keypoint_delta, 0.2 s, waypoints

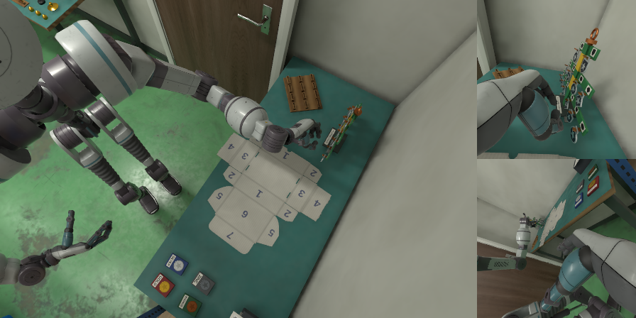R -595 1098 143, 25 3 97, 93 26 -25, 119, tips 21 -14 152, 30 130 154, 6 130 155. L 333 1076 473, 66 71 -22, -36 4 -93, 3, tips 24 -41 133, 27 -75 135, 9 -55 92. Base. Camera 1183, 0 94 34, 100 0 0

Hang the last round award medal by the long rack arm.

R500500500t500500500i500500500m500500500 L511465539472531535470528526t500500500i500500500m500500501 B500500500
